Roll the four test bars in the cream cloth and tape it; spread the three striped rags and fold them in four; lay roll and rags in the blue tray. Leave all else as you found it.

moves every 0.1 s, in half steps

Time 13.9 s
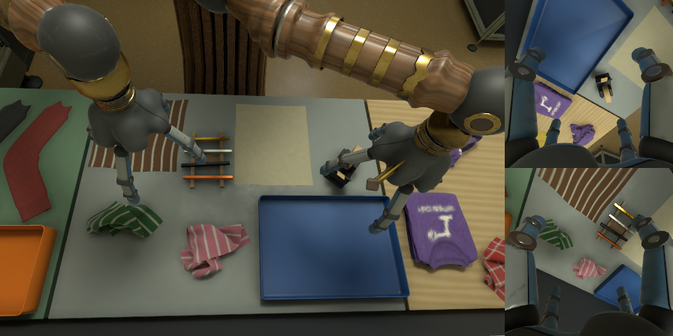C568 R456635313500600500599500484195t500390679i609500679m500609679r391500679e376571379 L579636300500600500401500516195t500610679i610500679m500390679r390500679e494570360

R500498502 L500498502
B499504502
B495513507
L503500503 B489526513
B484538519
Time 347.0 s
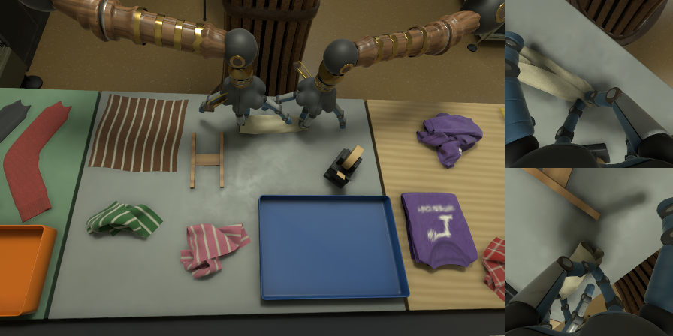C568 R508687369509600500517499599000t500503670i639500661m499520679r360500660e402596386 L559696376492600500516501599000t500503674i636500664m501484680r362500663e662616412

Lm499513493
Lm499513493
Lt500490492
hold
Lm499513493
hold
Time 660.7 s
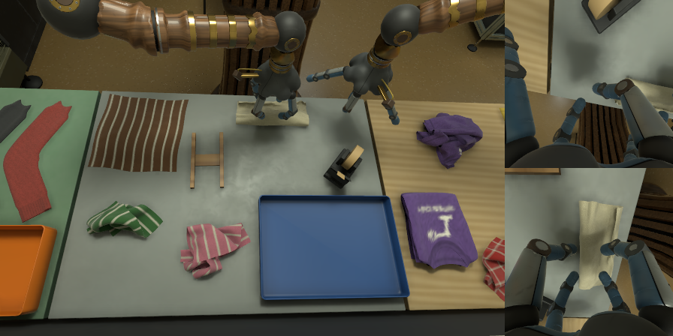C568 R529681376500600500566500575068t500456679i543500679m500543679r456500679e428591363 L591674378500600500449500414026t500523679i646500657m500477679r354500658e674542377

R509506499498502499500 L498500499500512500500e502512505
R507506499498504499500 L497498501500514500500e506510507
R504506500500504500500 L497498501500514500500
R504506500500504500500 L498498499500514500500
R502508501 L497500501500512500500
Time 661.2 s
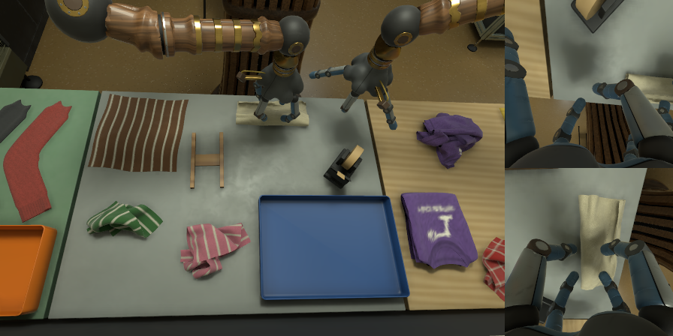C568 R532683375500600500569500573068t500456679i543500679m500543679r456500679e430593363 L591674377500600500438500421026t500523679i646500657m500477679r354500658e674542377

R502506501 L497498501500508500500
R502506501 L497498501500504500500
R502508501 L499498502500504500500
R500508500
R500508500 L498500504498504499500
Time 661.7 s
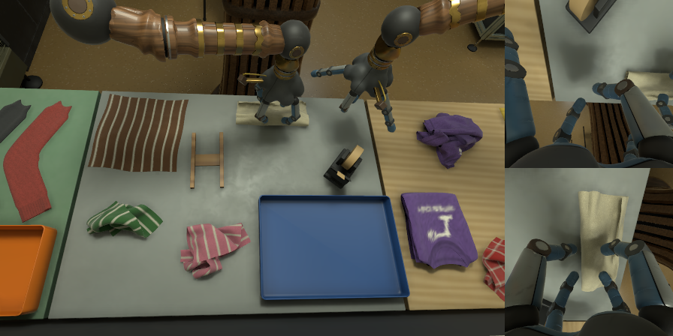C568 R533686375500600500569500572068t500456679i543500679m500543679r456500679e431594363 L591674377500600500434500425026t500523679i646500657m500477679r354500658e674541376

R500508500
R499508502 L497498501500504500500
R499506502 L497498501500504500500e498502499
R500506500 L499498502501504498500e509516510
R500506500 Le510520513
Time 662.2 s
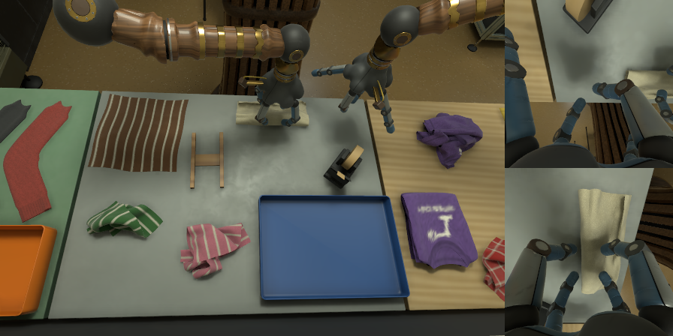C568 R533688375500600500569500572068t500456679i543500679m500543679r456500679e432595364 L591674377500600500432500427026t500523679i646500657m500477679r354500658e674542377

R500506500 L498500504500502500500e512518514
R499504502 Le507514509
R499502502 L497498501500502500500
R497502501
hold
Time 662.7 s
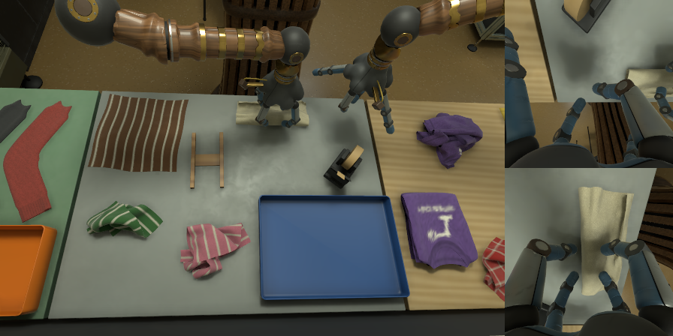C568 R533689374500600500569500572068t500456679i543500679m500543679r456500679e432596364 L591674377501600500430501429026t500523679i646500657m500477679r354500658e676545379

hold
hold
hold
R499504502
R499508502
R498512504
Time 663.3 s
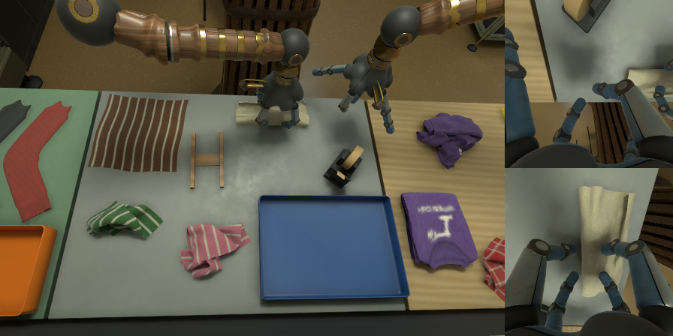C568 R533691374500600500569500572068t500456679i543500679m500543679r456500679e432596364 L591674377501600500430501429026t500523679i646500657m500477679r354500658e676545379

R497514503
R497516503
R497516503
R499516502
R499514502
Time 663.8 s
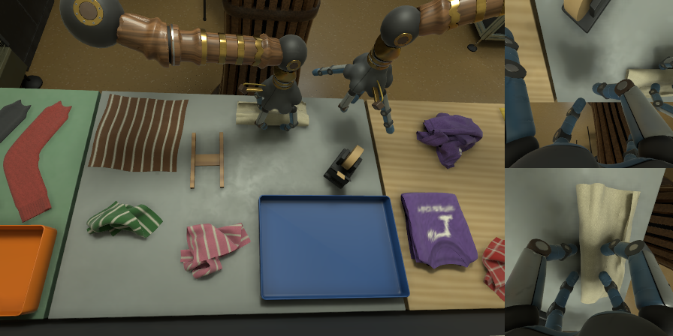C568 R533695375500600500569500572068t500456679i543500679m500543679r456500679e433598365 L591674377501600500430501429026t500523679i646500657m500477679r354500658e676545379

R497512501
R497508501
R497504501
hold
hold
Ri501500500
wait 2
R497500503
hold
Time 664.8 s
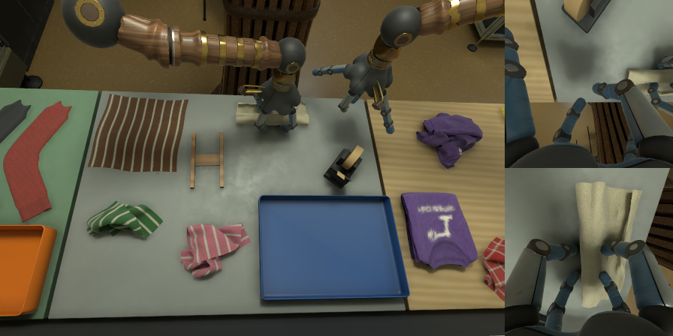C568 R533697375500600500569500572068t500456679i543500678m500543679r456500679e433599366 L591674377501600500430501429026t500523679i646500657m500477679r354500658e676545379

hold
Ri501500501
hold
Rt500505500i496500500m500495500r505500500
Ri495500500
Rt500505500i495500500m500495500r505500500
Rt500505500i495500500m500495500r505500500
Rt500505500i495500500m500495500r505500500
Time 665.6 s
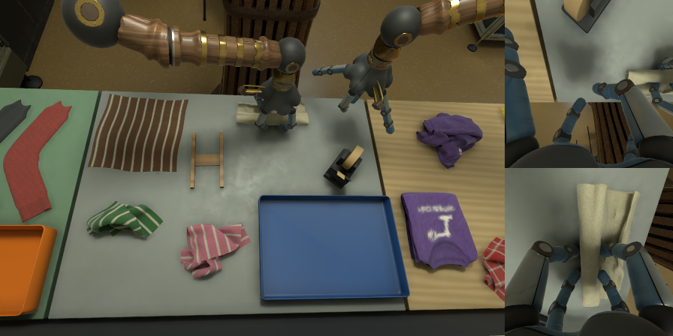C568 R533697375500600500569500572057t500462679i539500679m500539679r461500679e433599366 L591674377501600500430501429026t500523679i646500657m500477679r354500658e676545379

Rt500505500i495500500m500495500r505500500
Rt500505500i495500500m500495500r505500500
Rt500505500i495500500m500495500r505500500
Rt500506500i495500500m500494500r505500500
Rt500506500i494500500m500494500r506500500
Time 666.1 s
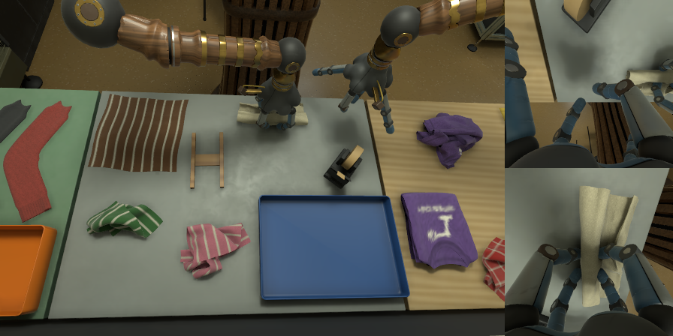C568 R533697375500600500569500572042t500470680i533501679m500532680r468499679e433599366 L591674377501600500430501429026t500523679i646500657m500477679r354500658e676545379

Rt500506499i494499499m500493499r506501499
Rt500503499i493499499m499493499r507501499
Rt500502499i498499499m499492499r508501499
Rt500503498i496499498m499496498r504501498
Rt500510496i487499494m499487494r512502494
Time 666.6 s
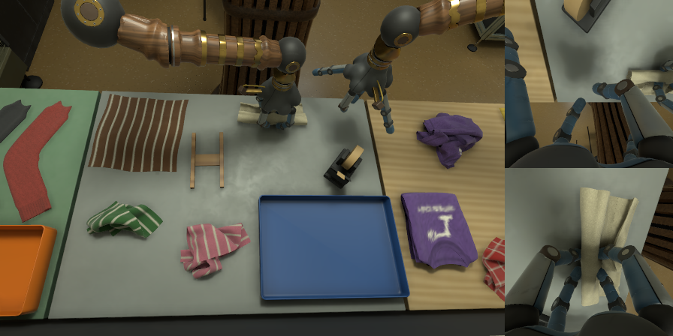C568 R533697375500600500569500572038t500471680i532501680m502528681r471498681e433599366 L591674377501600500430501429026t500523679i646500657m500477679r354500658e676545379

Rt500511495i486499494m498486493r513502493
Ri486498494m498486493r514502493
Rt500511496i486496495m496486494r513502494
Rt500511495i486496494m496486493r514503493
Rt500512495i486496494m496485493r515503493
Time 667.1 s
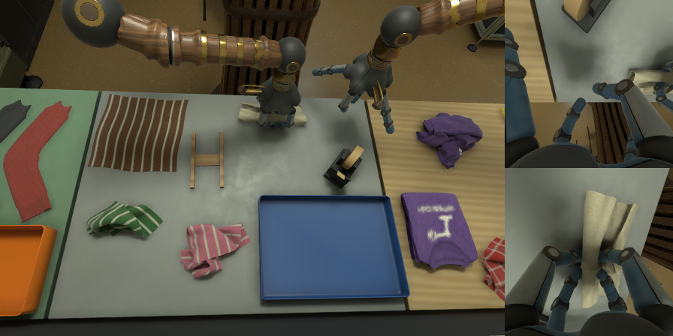C568 R533697375500600500569500572031t500474679i527505678m504525678r475496678e433598366 L591674377501600500430501429026t500523679i646500657m500477679r354500658e676545379

Rt500512494i485495493m496484492
Rt500513494i484495493m496484492r516504492
Ri484494492m495483491r517504491
Rt500514493i483494492m495482491r518505491
Ri483493491r518505490
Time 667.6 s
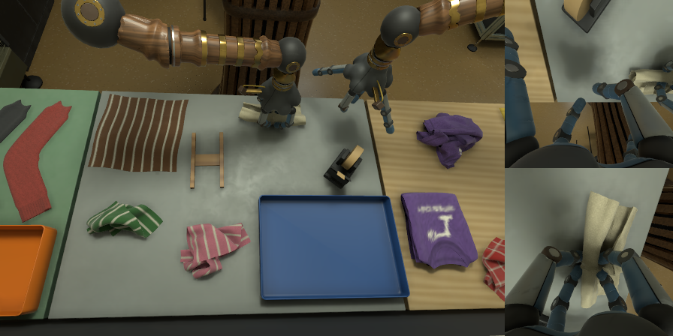C568 R533697375500600500569500573028t500475679i525507677m505523677r476495678e433598366 L591674377501600500430501429026t500523679i646500657m500477679r354500658e676545379

Rt500515492i482493491m495481490r519505490
Ri482493491m495481490r520505489
Rt500516491i481493490m494480489r520506488
Ri480493490m494479489r521506488
Rt500517491i479493489m494478488r521506488
